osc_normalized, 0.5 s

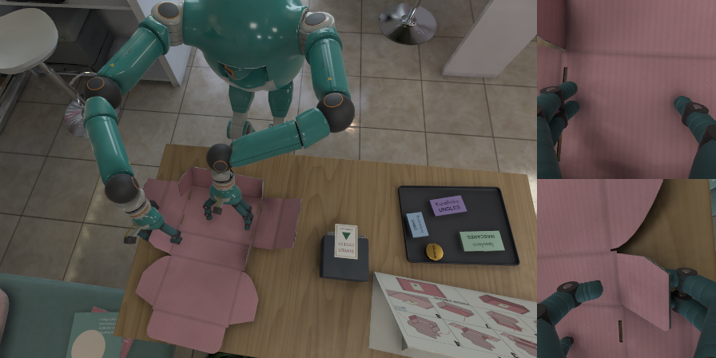R 741 -123 31, 33 20 -92, -4 -97 -23, 45, tips 0 -32 130, 12 31 131, -12 30 131. L 650 46 21, 46 2 -89, -4 -100 -4, 106, tips 0 62 145, 12 -61 147, -12 -61 147. Base. Camera 832 247 891, -35 -11 -93, -17 98 -5

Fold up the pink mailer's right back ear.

[0.017, 0.318, 0.151, 0.168, -0.388, -0.115, 0.28, 0.000, 0.000, 0.000, 0.000, 0.000, 0.000, 0.000, 0.000, 0.000, 0.000, 0.000, 0.000, 0.000, 0.000, 0.000, -0.70, 0.000, 0.000, 0.000, 0.000, 0.000, 0.000, 0.000, 0.000, 0.000, 0.000, 0.000, 0.000]
